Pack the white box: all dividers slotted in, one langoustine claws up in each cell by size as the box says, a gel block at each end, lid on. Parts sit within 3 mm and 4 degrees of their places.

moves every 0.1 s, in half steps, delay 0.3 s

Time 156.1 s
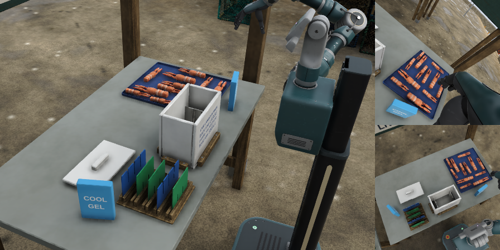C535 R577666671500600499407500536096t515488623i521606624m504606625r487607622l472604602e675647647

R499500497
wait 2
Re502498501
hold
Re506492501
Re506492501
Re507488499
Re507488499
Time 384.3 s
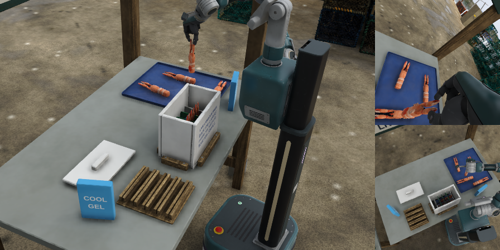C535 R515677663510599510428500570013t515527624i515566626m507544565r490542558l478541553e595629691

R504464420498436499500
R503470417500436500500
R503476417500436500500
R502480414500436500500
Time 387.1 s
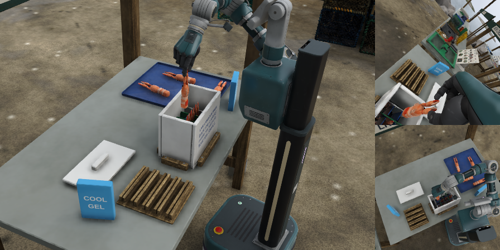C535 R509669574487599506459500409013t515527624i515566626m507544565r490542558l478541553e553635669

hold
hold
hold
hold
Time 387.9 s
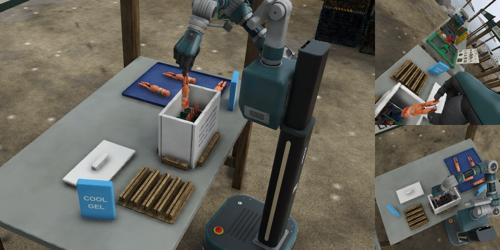C535 R509669574487599506459500409013t515527624i515566626m507544565r490542558l478541553e553635669

R501532494
R499544493
R501552494
R501562494e492516502
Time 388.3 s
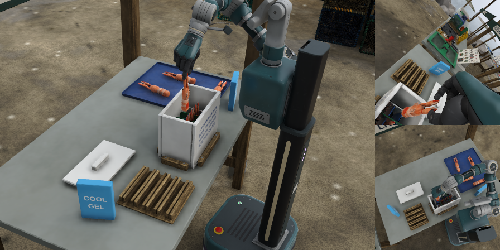C535 R509673573487599506459500409013t515527624i515566626m507544565r490542558l478541553e552636669

R502568497503500499500e492516502
R501576498e489520503
R499578497500500500500e485524506
R499580497e485524506
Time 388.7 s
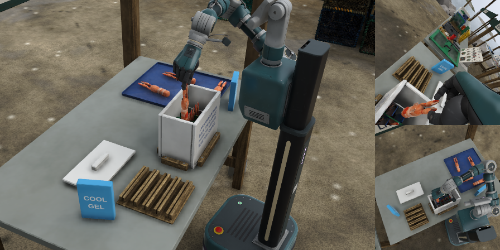C535 R509687572488599507460501409013t515527624i515566626m507544565r490542558l478541553e550639670

R501580498e485524503
R501578498e486524501
R501574498
R502566497
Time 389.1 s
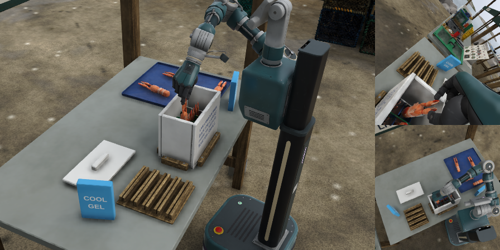C535 R509701572488599506460501408013t515527624i515566626m507544565r490542558l478541553e547644670

R501558498
R501548498
R501538498
R499528497
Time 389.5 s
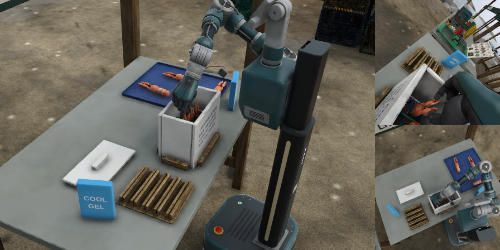C535 R509716572488599506460501408013t515527624i515566626m507544565r490542558l478541553e544649670

R501520498
R501510498
hold
R501502498
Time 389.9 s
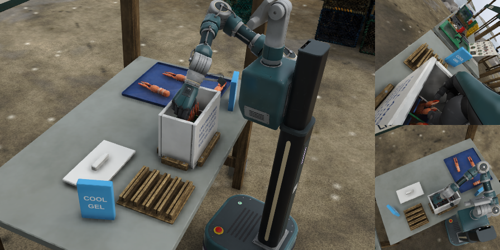C535 R509722572488599506460501408013t515527624i515566626m507544565r490542558l478541553e542652669

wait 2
Rt501505499i500495499
Rt500502500i500498500
Rt500499500i500501500
Rt500499500i500501500
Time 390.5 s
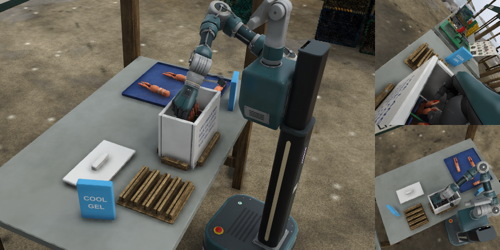C535 R509722572488599506460501408013t515527624i515566626m507544565r490542558l478541553e542652669

Rt500498500i500502500
Rt500498500i500502500
Rt500497500i500502500
Rt500499500i500502500m500500503r500500502l500500502
Rm500500505r500498504
Rr500498503
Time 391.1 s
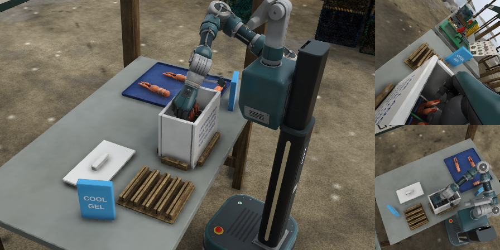C535 R509722572488599506460501408017t515524625i515569626m507544565r490542558l478541553e542652669

Rr500500502l500499501
R501498498r500500501
R501494498l500499501
R501490498r500500501
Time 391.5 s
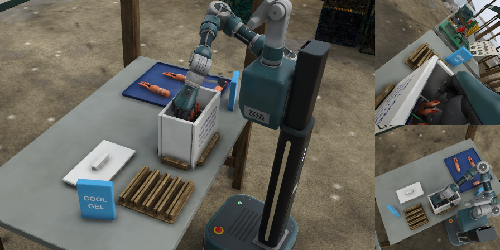C535 R509722572488599506460501408019t515523625i515571626m507544570r490541561l478541555e542652669

R501486498i500499499m500500502r500500502l501499502e505488498
R501482498t500501500l501499502
R501480498m499500502r500500502l500500502
R501484498m499500502l500500502
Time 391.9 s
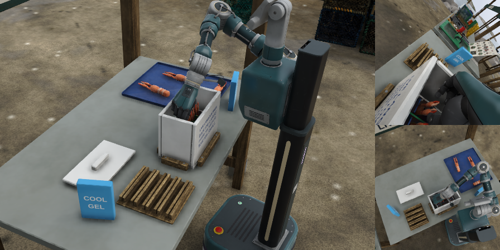C535 R509721572488599506460501408019t515523625i515571626m507544570r490541563l478540556e542651669

R501488498r500500502
Rm500500502
hold
hold
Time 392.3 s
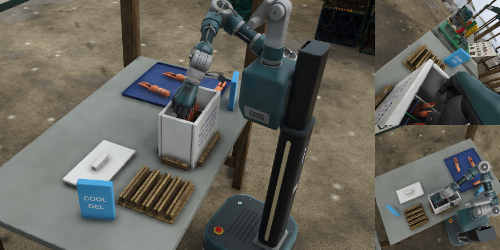C535 R509718572488599506460501408018t515524625i515570625m506543573r490541565l478539559e543649669

hold
hold
hold
R503502499
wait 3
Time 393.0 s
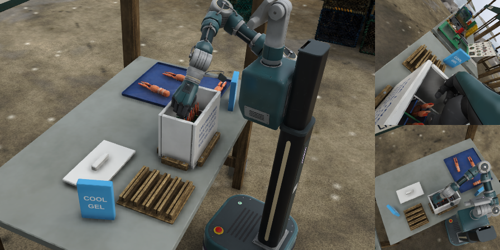C535 R509717572488599506460501408018t515524625i515570625m506543574r491541566l479539560e543649669

R501486498
R501470498
R501446498
R501434498
R501438498
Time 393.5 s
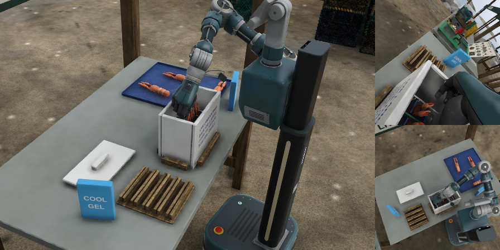C535 R509713572488599506460501408018t515524625i515570625m506543574r491541566l479539560e544648670

R503458499e512482502
R501478498
hold
hold
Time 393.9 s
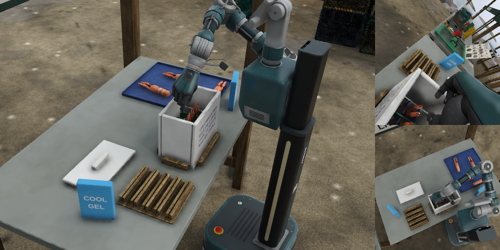C535 R509703572487599506460501408018t515524625i515570625m506543574r491541566l479539560e547644670

hold
R501498498
R501490498e499492502
R501476498e499478502
R502464497e500464500
